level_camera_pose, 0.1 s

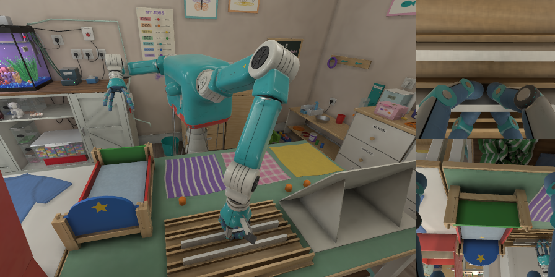R -410 320 853, 17 83 -53, 85 -40 -35, 126, tips 0 -73 123, 72 0 123, 0 72 123, -72 0 123. L 86 519 347, -1 100 0, -51 0 -86, 13, tips 0 11 124, 12 0 124, 0 -15 123, -15 0 124. Base. Camera 546, 1 50 87, 100 -3 0
R397580463517583447585460465126t500500500i500500500m500500500r500500500 L522630337499600500449500414013t500500500i500500500m500500500r500500500 B500500500

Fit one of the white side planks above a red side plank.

L522630337499600500449500414004t500491494i488500492m500510494r512500493
